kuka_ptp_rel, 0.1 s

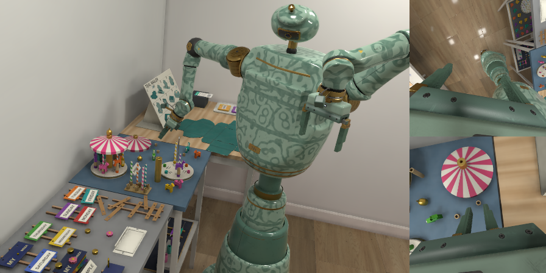R joints 61 95 -139 101 -16 -37 -15, 138 -621 68, 35 -37 -86, -72 -69 0, 25. L joints 9 140 0 125 161 -83 47, 300 350 503, 0 0 -100, 0 -100 0, 110. Torso joints 466. Base. Camera 1250 880 948, -62 -66 -42, -76 65 11

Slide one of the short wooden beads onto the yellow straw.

L: PTP_REL {A1 0.07, A2 -0.01, A3 -0.04, A4 0.04, A5 0.00, A6 -0.01, A7 0.00}
